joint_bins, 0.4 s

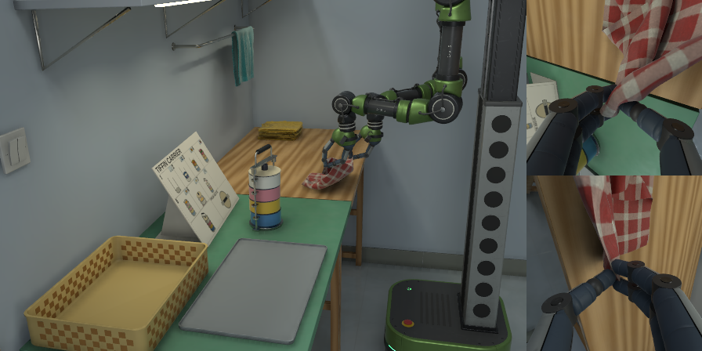R joints -33 -14 100 1 -88 33, 403 -65 91, 62 0 -79, 79 0 62, 0, tips 0 -7 145, 12 5 147, -12 5 147. L joints -10 -7 102 1 -103 10, 472 163 132, 54 0 -84, -84 0 -54, 0, tips 0 12 144, 12 -2 146, -12 -1 147. Torso joints 801. Base. Camera 176 2124 787, 25 -91 -33, -97 -26 -4

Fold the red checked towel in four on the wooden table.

157 139 152 121 108 98 1 128 128 128 128 128 128 128 128 128 121 130 147 122 135 135 0 128 128 128 128 128 128 128 128 128 128 128 128 128
